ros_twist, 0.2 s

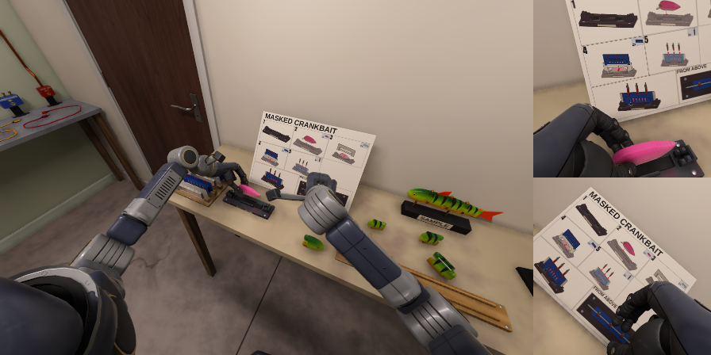R 543 0 163, 34 0 -94, 94 0 34, 18, tips 15 30 125, 24 63 125, 6 63 125, -10 40 66, -21 39 59. L 596 245 85, -9 -50 -86, -99 14 3, 12, tips 15 -32 124, 24 -60 126, 6 -59 125, -11 -43 56, -22 -42 51. Base. Camera 115 23 613, 71 19 -68, 26 -97 0

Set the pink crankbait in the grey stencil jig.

right_twist: {linear: {x: 0.000, y: 0.000, z: 0.000}, angular: {x: 0.00, y: 0.00, z: 0.00}}
right_gripper: {position: 0.018}
right_thumb: {thumb_x: 0.000, thumb_y: 0.000, thumb_z: 0.000}
right_index: {index_x: 0.000, index_y: 0.000, index_z: 0.000}
right_middle: {middle_x: 0.000, middle_y: 0.000, middle_z: 0.000}
right_ring: {ring_x: 0.000, ring_y: 0.000, ring_z: 0.000}
right_little: {little_x: 0.000, little_y: 0.000, little_z: 0.000}
left_twist: {linear: {x: -0.001, y: 0.002, z: -0.045}, angular: {x: 0.01, y: -0.06, z: -0.04}}
left_gripper: {position: 0.000}
left_thumb: {thumb_x: 0.000, thumb_y: 0.000, thumb_z: 0.000}
left_index: {index_x: 0.000, index_y: 0.000, index_z: 0.000}
left_middle: {middle_x: 0.000, middle_y: 0.000, middle_z: 0.000}
left_ring: {ring_x: 0.000, ring_y: 0.000, ring_z: 0.000}
left_little: {little_x: 0.000, little_y: 0.000, little_z: 0.000}
cmd_vel: {linear: {x: 0.000, y: 0.000}, angular: {z: 0.00}}
